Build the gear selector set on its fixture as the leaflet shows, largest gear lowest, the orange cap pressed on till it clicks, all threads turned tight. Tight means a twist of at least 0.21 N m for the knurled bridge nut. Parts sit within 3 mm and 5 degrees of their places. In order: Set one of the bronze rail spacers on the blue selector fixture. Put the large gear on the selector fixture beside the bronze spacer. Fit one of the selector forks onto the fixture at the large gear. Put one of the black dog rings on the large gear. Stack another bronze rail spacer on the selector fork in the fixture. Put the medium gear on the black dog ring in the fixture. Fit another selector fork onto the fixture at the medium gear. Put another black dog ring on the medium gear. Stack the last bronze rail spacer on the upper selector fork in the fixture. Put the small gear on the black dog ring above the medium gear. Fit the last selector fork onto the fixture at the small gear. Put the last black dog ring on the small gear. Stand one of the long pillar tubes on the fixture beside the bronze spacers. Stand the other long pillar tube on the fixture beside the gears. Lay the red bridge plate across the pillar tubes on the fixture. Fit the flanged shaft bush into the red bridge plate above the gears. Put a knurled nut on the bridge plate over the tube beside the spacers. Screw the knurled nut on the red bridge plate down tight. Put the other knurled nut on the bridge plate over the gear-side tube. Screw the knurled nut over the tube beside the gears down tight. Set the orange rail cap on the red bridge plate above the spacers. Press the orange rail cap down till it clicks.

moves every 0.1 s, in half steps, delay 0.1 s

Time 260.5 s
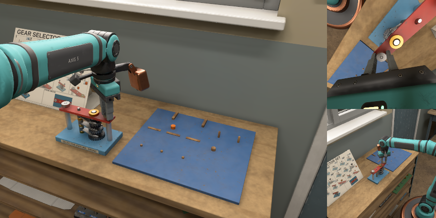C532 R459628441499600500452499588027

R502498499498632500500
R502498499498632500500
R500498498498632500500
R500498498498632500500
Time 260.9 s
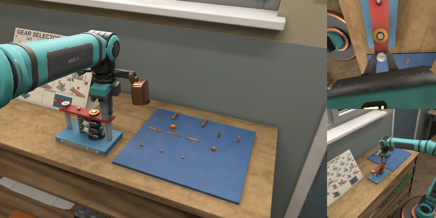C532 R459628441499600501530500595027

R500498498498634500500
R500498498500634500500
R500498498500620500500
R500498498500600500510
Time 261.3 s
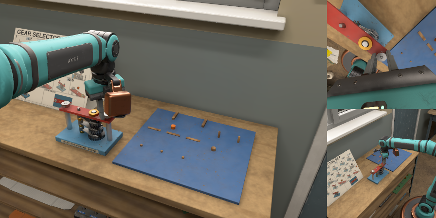C532 R459628441500600501590500544027

R500498498500566500508
R500498498500534502500
R500498498500496502500
R500498498500462500500
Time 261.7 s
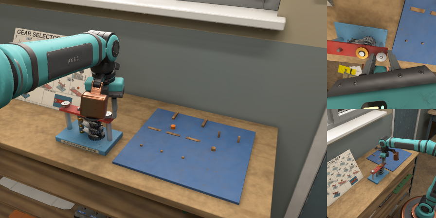C532 R459628441500600500600500497035

R499498498500426500500
R499498498500396498500
R499498498500376500500
R500498498500370500500
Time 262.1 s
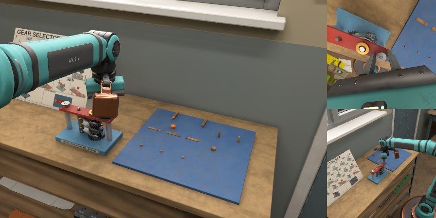C532 R459628441500600500595500533035

R499496498500368500500
R498498500502368499500
R498498500502368499500
R500498498502368499500
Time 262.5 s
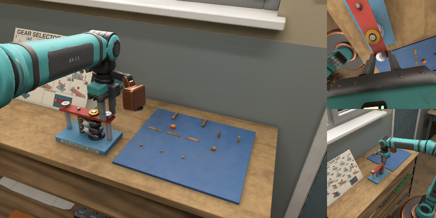C532 R459628441500600500542500591035

R500498498500368500500
R500498498500368500500
R499498498500368500500
R499498498502368500500
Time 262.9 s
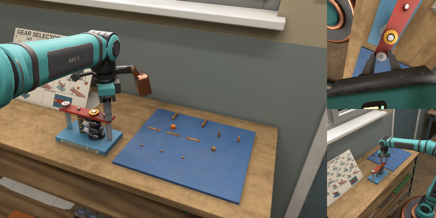C532 R459628441500600500464500593035

R499496498502368500500
R500498498502368500500
R500498498500368498500
R500498498500368500500
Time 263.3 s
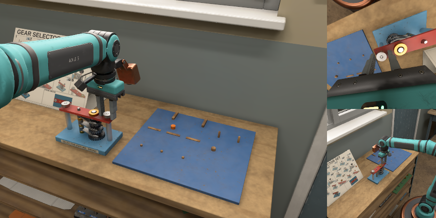C532 R459628441500600500407500538035

R499498498500366500500
R499498498502366500500
R499498498502368500500
R500496498500368500500
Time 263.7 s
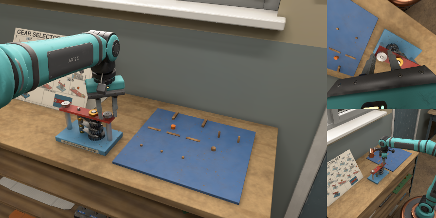C532 R459628441500600500409500458035

R500498500500368500500
R500498500500368500500
R499498498500368500500
R499498498500368500500
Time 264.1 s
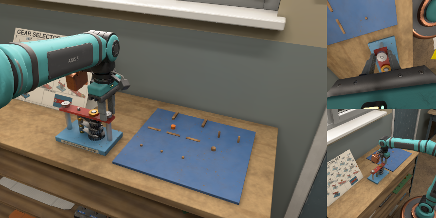C532 R459628441500600501467500406035

R500498498500368500500
R500498500500368500500
R500498498500374500500
R499498498500392500500
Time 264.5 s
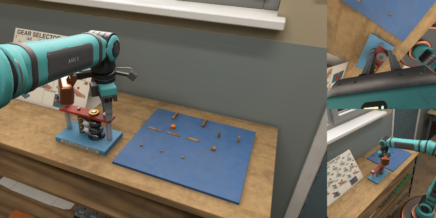C532 R459628441500600501546501411035

R499498498500418500479
R499498498500454498500
R500498498499480498500
hold
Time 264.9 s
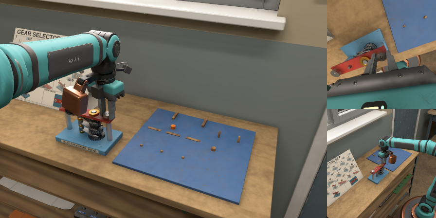C532 R459628441499600501586501448026

hold
hold
R500498498500522500500
R500498498500548500500
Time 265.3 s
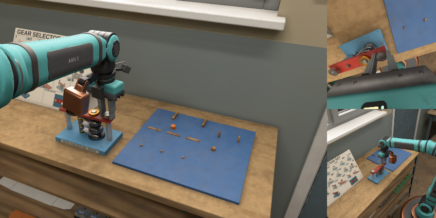C532 R459628441500600500587500450026

R500498498500586500500
R500498498500612500500
R500498498500630500500
R500498498500634500500
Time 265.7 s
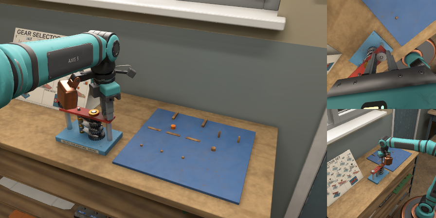C532 R459628441500600500550500413026

R500498498500634500500
R500498498500634500500
R500498498500634500500
R500498498500636500500
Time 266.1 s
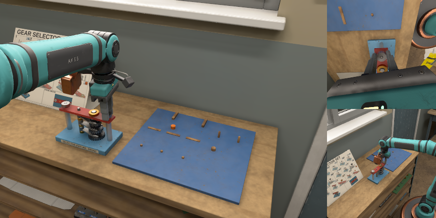C532 R459628441500600500470500405026

R500498500500636502500
R500498500500636502500
R500496500500634500500
R500496500500634500500
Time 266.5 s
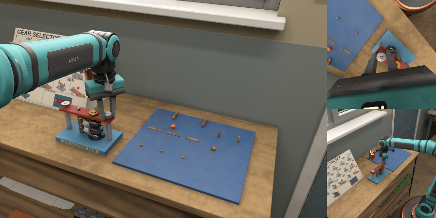C532 R459628441500600500409500458026

R500496500500634500500
R500496500500636500500
R500496500500636500500
R500496500500636500500
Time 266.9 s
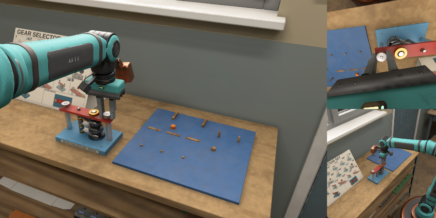C532 R459628441499600500407499538026

R500496500500634500500
R500496498500634500500
R500496498500634500500
R500496498500634500500
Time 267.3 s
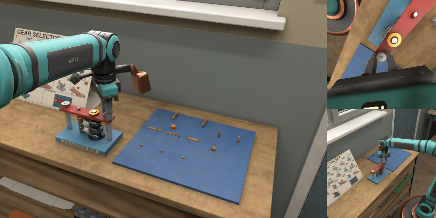C532 R459628441499600500465499594026

R500496498500626500500
R500496498500616500500
R500496498498604500500
R500496498498596500500
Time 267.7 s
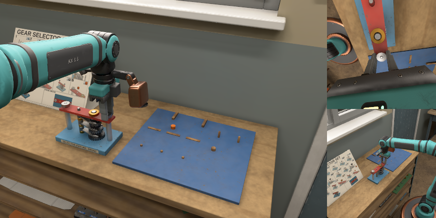C532 R459628441500600501539499592026

R500496498500588500500
R500496498500584500500
R500496498500578502500
R500496498500572502500
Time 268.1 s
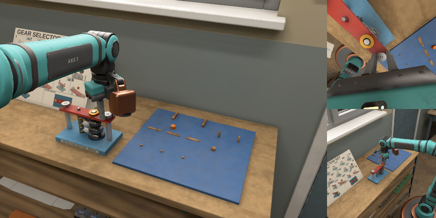C532 R459628441500600501581500559026

R500496498500562500500
R500496500500552500500
R500496500500534500500
hold
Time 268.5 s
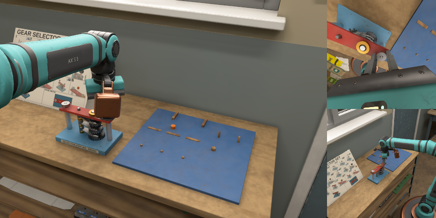C532 R459628441500600500596500527027

hold
hold
R500496498500506500500
R500496498500514500500
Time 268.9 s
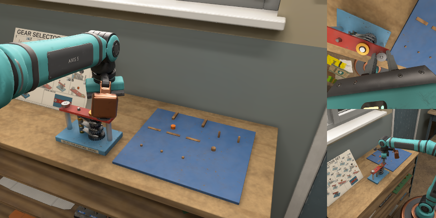C532 R459628441500600500597500522027

R500496498500520500500
R500496498500520500500
hold
hold
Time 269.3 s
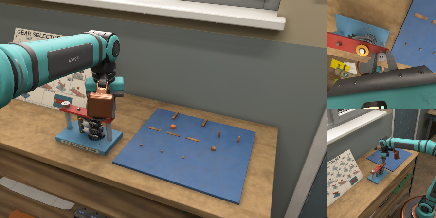C532 R459628441500600500599500512026

hold
R500498498500514500500
R500498498500526500500
R500498498500536500500
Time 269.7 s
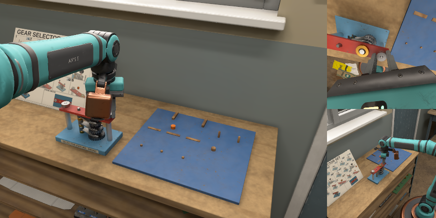C532 R459628441500600500600500507026

R500498498500536500500
R500498500500526500500
hold
hold
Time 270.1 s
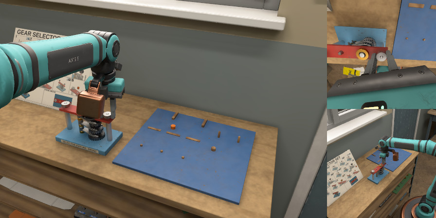C532 R459628441500600500599500489027

hold
R500498498500502500510
R500498498500502500508
hold
hold
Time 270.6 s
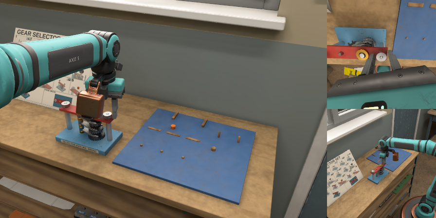C532 R459628441499600500599500488035

R499498498502488499500
R499498498502466499500
R499496498500436500500
R500496498500406500500
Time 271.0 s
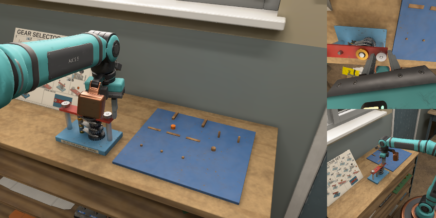C532 R459628441500600500600500495035

R500498500500386500500
R500498498500378500500
R499498498500376498500
R499498498500376498500
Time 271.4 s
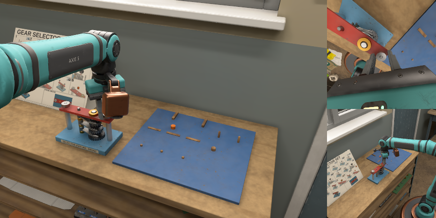C532 R459628441499600500584500554035

R499498498502376499500
R499498498500376500500
R500498498500388500500
R500498500500408500500
